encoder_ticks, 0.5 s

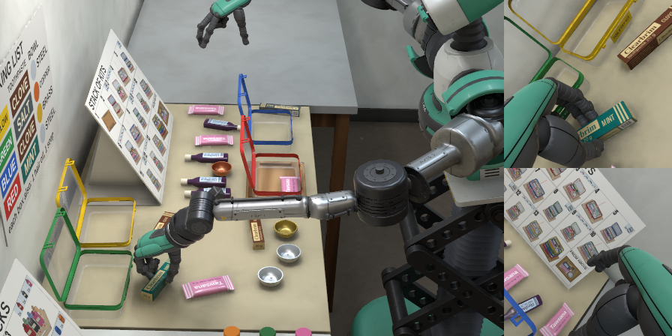R joints 109 71 -83 91 92 -63 2, 599 -346 236, 8 2 -100, 94 33 9, 96, tips 15 -12 123, 23 106 124, 6 106 125, -10 40 66, -21 39 60. L joints 89 43 -88 49 102 -46 -24, 708 334 23, 1 0 -100, -92 40 -1, 23, tips 15 -27 125, 24 -65 125, 7 -64 126, -10 -40 66, -21 -39 59. Torso joints 200. Base. Camera 531 1586 1075, 0 -84 -54, -100 0 1
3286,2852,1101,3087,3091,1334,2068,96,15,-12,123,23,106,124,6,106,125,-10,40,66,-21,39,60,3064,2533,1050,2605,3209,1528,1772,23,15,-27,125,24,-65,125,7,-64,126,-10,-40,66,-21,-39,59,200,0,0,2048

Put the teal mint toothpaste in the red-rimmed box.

3285,2852,1100,3087,3091,1335,2068,96,15,-12,123,23,106,124,6,106,125,-10,40,66,-20,38,61,3104,2559,1017,2652,3207,1525,1812,5,17,-49,118,22,-52,122,6,-55,121,-10,-40,61,-20,-40,55,201,0,0,2048
